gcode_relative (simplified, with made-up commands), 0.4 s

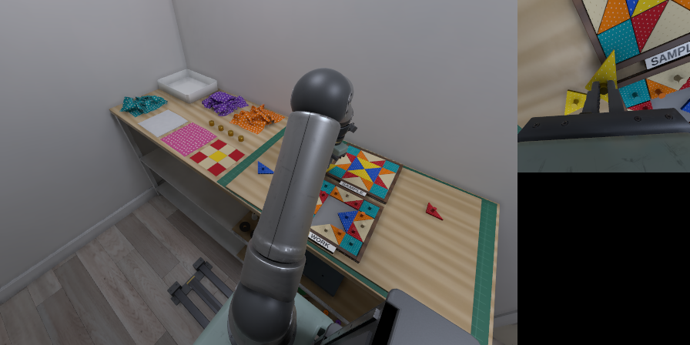R 157 -557 888, 0 0 -100, -95 32 0, 12. Base. Camera -18 87 1486, 43 -54 -72, -79 -62 0

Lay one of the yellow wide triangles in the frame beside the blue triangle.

G91 G1 X-40.1 Y35.1 Z0.2 A0.2 B0.1 C33.4 S0.0
